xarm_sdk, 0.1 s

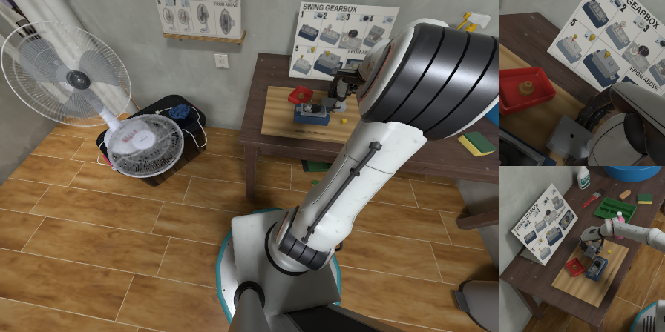R 589 -324 764, 0 0 -100, 96 -29 0, 52, tips 21 29 177, 33 103 178, 9 103 178, -14 57 91, -30 56 82. Camera 8 145 1307, 50 -8 -86, -15 -99 0
arm.set_servo_cartesian([589.5, -324.2, 763.8, -179.8, 0.1, 73.0])
arm.set_gripper_position(325)
arm.move_thumb(21.4, 29.2, 176.6)
arm.move_index(33.5, 102.6, 178.1)
arm.move_middle(8.9, 102.6, 177.7)
arm.move_ring(-13.7, 57.0, 90.6)
arm.move_little(-30.0, 56.2, 82.1)

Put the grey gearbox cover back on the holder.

arm.set_servo_cartesian([589.3, -324.0, 777.0, -179.8, 0.1, 73.0])
arm.set_gripper_position(228)
arm.move_thumb(24.5, 69.0, 164.8)
arm.move_index(31.7, 81.8, 173.1)
arm.move_middle(8.0, 82.8, 171.4)
arm.move_ring(-13.7, 57.0, 86.7)
arm.move_little(-29.0, 57.1, 78.3)
